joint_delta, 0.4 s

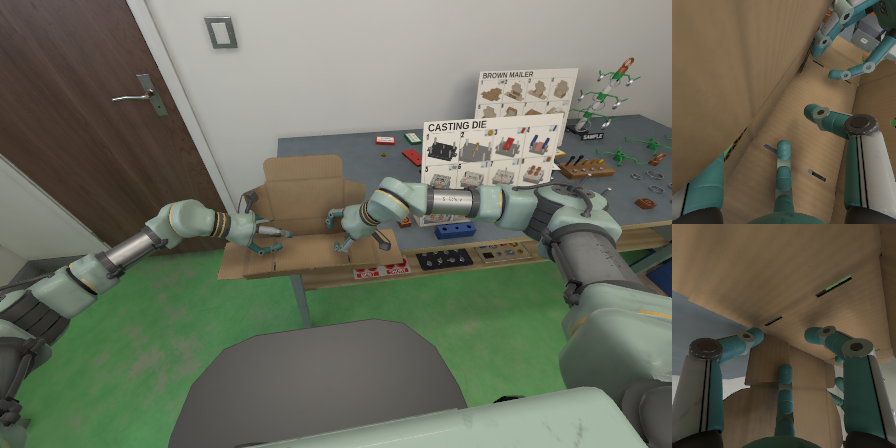R joints 74 40 -90 111 -140 65 134, 530 -84 36, 38 40 -84, -33 90 28, 53, tips 0 -35 146, 31 17 147, -28 19 146. L joints 55 43 -67 93 -94 53 -101, 543 80 41, 19 -78 -59, -54 -59 60, 54, tips 0 34 147, 31 -18 147, -29 -17 147. Torso joints 328. Base. Head -8 48. Camera 99 -12 561, 66 -9 -74, -14 -99 0

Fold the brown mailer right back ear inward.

R534520488508579509410503t500500500i500500500m493499501 L478496503487509484464526t500500500i495506499m471462495 B500500500
